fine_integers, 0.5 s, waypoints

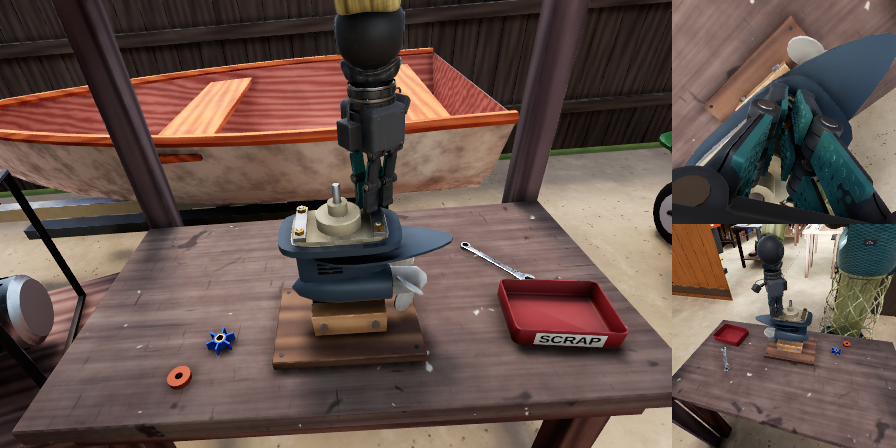R 739 -268 256, 1 0 -100, -72 -69 0, 7. Base. Camera 236 -331 553, 80 20 -56, 20 -98 -7
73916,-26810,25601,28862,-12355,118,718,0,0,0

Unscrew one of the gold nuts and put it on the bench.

73980,-26726,25648,31033,4728,121,37,-10,0,-2
